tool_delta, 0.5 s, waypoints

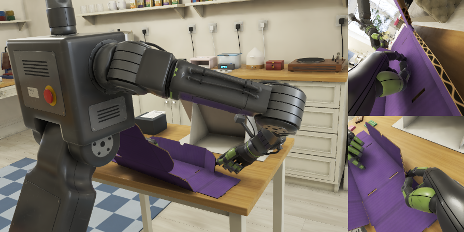R 104 500 983, -75 65 -13, 4 24 97, 0, tips 33 78 94, 28 111 121, 5 40 64, -10 38 58, -22 38 55. L -115 542 1136, 44 90 -2, -62 32 71, 0, tips 33 -78 95, 28 -111 121, 5 -40 64, -10 -38 59, -22 -37 54. Base. Camera 1335, -2 29 96, 100 8 0

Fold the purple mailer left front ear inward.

R525495538471482497500t500501500i501498501m500500500r500500500l500500500 L503504506497501503500t500500500i502510503m500500500r500500500l500501500
